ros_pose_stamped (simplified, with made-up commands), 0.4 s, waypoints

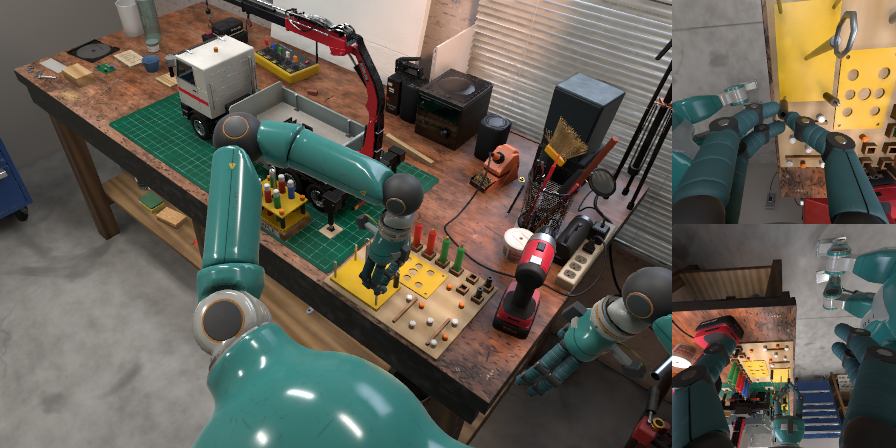R 360 -191 989, 4 33 -94, -99 12 0, 110, tips 0 -64 146, 12 63 147, -12 63 147. L 399 138 914, -3 8 -100, 97 -23 -5, 1, tips 0 9 146, 12 -12 147, -12 -5 146. Base. Camera -227 -184 1735, 60 41 -69, 57 -82 0
right_pose: {position: {x: 0.3604, y: -0.1915, z: 0.9887}, orientation: {x: -0.652, y: 0.739, z: 0.111, w: 0.127}}
right_gripper: {position: 0.1098}
right_thumb: {thumb_x: 0.0000, thumb_y: -0.0638, thumb_z: 0.1457}
right_index: {index_x: 0.0115, index_y: 0.0631, index_z: 0.1468}
right_middle: {middle_x: -0.0115, middle_y: 0.0631, middle_z: 0.1468}
left_pose: {position: {x: 0.3989, y: 0.1379, z: 0.9143}, orientation: {x: -0.784, y: -0.620, z: -0.013, w: 0.043}}
left_gripper: {position: 0.0011}
left_thumb: {thumb_x: 0.0000, thumb_y: 0.0092, thumb_z: 0.1457}
left_index: {index_x: 0.0115, index_y: -0.0124, index_z: 0.1471}
left_middle: {middle_x: -0.0115, middle_y: -0.0054, middle_z: 0.1459}
base: {forward: 0.0000, left: 0.0000, turn_left: 0.000}

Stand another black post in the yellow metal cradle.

right_pose: {position: {x: 0.3606, y: -0.1915, z: 0.9887}, orientation: {x: -0.652, y: 0.739, z: 0.111, w: 0.127}}
right_gripper: {position: 0.1099}
right_thumb: {thumb_x: 0.0000, thumb_y: -0.0640, thumb_z: 0.1457}
right_index: {index_x: 0.0115, index_y: 0.0626, index_z: 0.1472}
right_middle: {middle_x: -0.0115, middle_y: 0.0626, middle_z: 0.1472}
left_pose: {position: {x: 0.3989, y: 0.1379, z: 0.8809}, orientation: {x: -0.783, y: -0.620, z: -0.013, w: 0.043}}
left_gripper: {position: 0.0003}
left_thumb: {thumb_x: 0.0000, thumb_y: 0.0054, thumb_z: 0.1441}
left_index: {index_x: 0.0115, index_y: -0.0060, index_z: 0.1446}
left_middle: {middle_x: -0.0115, middle_y: -0.0053, middle_z: 0.1459}
